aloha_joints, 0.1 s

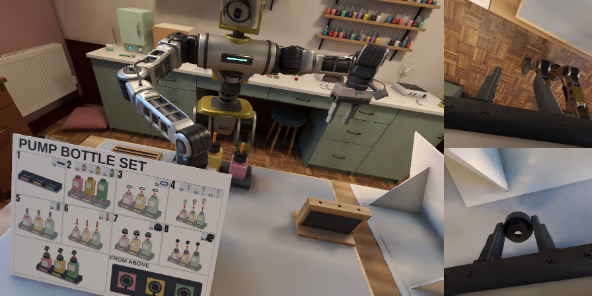R joints 81 20 -87 63 -98 87 -127, 558 -121 68, 0 0 -100, -17 -99 0, 43. L joints 118 89 -97 126 -77 106 -140, 300 360 223, 0 0 -100, 2 -100 0, 52. Torso joints 384. Base. Camera 899 -98 533, -78 9 -62, 2 99 11
[2.060, 1.550, -1.702, 2.205, -1.345, 1.850, -2.439, 0.47, 1.420, 0.343, -1.510, 1.097, -1.703, 1.513, -2.217, 0.39, 0.384, 0.000, 0.000, 0.000]

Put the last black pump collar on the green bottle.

[2.061, 1.550, -1.701, 2.206, -1.345, 1.850, -2.439, 0.47, 1.511, 0.377, -1.475, 1.171, -1.653, 1.615, -2.208, 0.34, 0.384, 0.000, 0.000, 0.000]
